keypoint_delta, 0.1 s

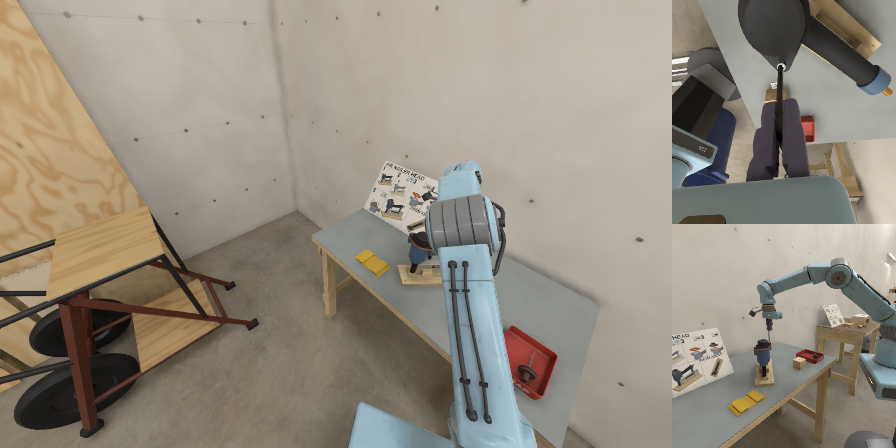R 356 488 572, 0 100 -1, 71 1 70, 4. Camera 1582, 0 63 78, 100 0 0

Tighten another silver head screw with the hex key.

R497503497500500512504500488
